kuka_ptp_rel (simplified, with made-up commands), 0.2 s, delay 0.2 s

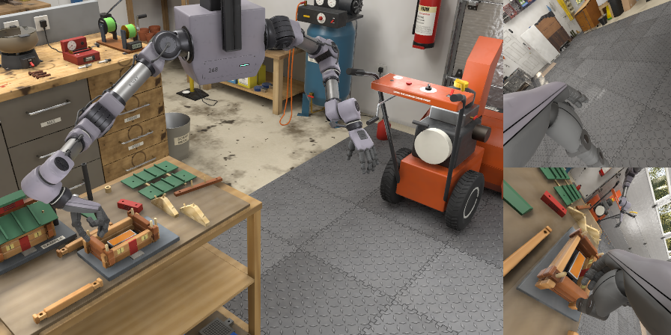R joints 25 54 56 86 -102 -134, 429 -595 857, 36 6 -93, -24 97 -3, 24, tips 15 28 124, 22 66 125, 5 66 125, -11 40 65, -27 38 59. L joints -48 57 117 8 -29 50, 302 443 778, 0 0 -100, -100 0 0, 96, tips 15 12 123, 26 -105 124, 5 -106 125, -16 -106 122, -40 -102 103. Torso joints 444. Base. Camera 1709 -684 1755, -79 37 -49, 43 90 -1

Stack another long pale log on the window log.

R: PTP_REL {A1 0.61, A2 -0.28, A3 -1.10, A4 -0.36, A5 4.88, A6 4.73}
R: GRIP(17.5)
R: SET_thumb({thumb_x 0.0, thumb_y -0.9, thumb_z 0.7})
R: SET_index({index_x -0.1, index_y 0.8, index_z -0.1})
R: SET_middle({middle_x 0.0, middle_y 0.7, middle_z 0.7})
R: SET_ring({ring_x 0.0, ring_y 0.0, ring_z 0.3})
R: SET_little({little_x 0.0, little_y -0.1, little_z -0.2})
L: PTP_REL {A1 -0.03, A2 0.05, A3 -0.02, A4 -0.04, A5 0.03, A6 0.08}
